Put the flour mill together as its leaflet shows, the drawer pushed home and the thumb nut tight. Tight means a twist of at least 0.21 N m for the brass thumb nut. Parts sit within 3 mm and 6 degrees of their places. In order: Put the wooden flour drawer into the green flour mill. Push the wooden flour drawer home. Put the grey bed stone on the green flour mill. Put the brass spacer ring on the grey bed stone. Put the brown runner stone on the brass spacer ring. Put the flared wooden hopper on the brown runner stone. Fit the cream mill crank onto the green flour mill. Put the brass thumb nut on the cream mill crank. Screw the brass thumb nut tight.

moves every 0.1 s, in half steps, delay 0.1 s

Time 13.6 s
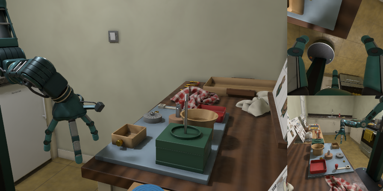C515 R447583416505600496440500420148t500416653i573542653m427542653e390525454

hold
R500496500
R500486500e500488500
R500480500e500478500
R500486500e500482500
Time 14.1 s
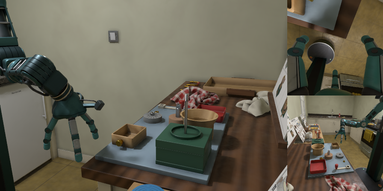C515 R447581416505600496440500420148t500416653i573542653m427542653e390524454

hold
hold
R500496500
R500478500t500506500i495497500m505497500
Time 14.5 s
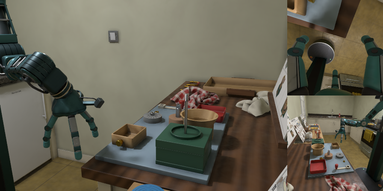C515 R447580416505600496440500420148t500416653i573542653m427542653e390522454

R500454500t500512500i490494500m510494500
R500426500t500511500i490494500m510494500
R500408500t500509500i491495500m509495500
R500418500t500506500i491495500m509495500
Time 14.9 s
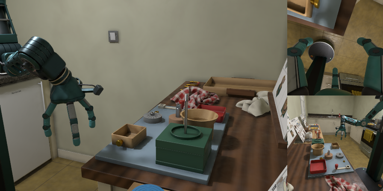C515 R447568416505600496440500420128t500428653i562536653m438536653e390522453

R500440500t500505500i491495500m509495500
R501468501t500505500i491495500m509495500
Rt500507500i491495500m509495500
R500500500t500508500i491495500m509495500
